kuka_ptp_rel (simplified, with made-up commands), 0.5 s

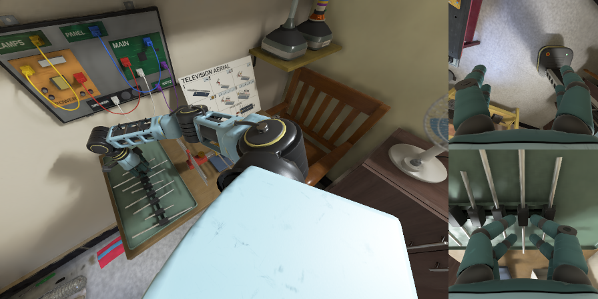R joints 62 30 -73 63 63 -92 63, 541 -251 827, -11 -17 -98, 86 -51 -1, 21, tips 19 -19 131, 19 18 131, -19 18 131, -19 -18 131. L joints -67 77 94 122 100 -115 111, 304 440 1112, 0 0 -100, 0 -100 0, 112, tips 19 66 131, 19 -66 131, -19 -66 131, -19 66 131. Torso joints 722. Base. Head -66 52. Camera 84 -68 1415, 25 -56 -79, -91 -41 0

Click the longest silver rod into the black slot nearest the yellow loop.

R: PTP_REL {A1 -0.14, A2 -0.15, A3 -0.01, A4 -0.25, A5 -0.10, A6 0.20, A7 -0.05}
R: GRIP(15.3)
R: SET_thumb({thumb_x 0.0, thumb_y 5.2, thumb_z -0.1})
R: SET_index({index_x 0.0, index_y -5.4, index_z 0.1})
R: SET_middle({middle_x 0.0, middle_y -4.5, middle_z 0.1})
R: SET_ring({ring_x 0.0, ring_y 5.5, ring_z 0.4})
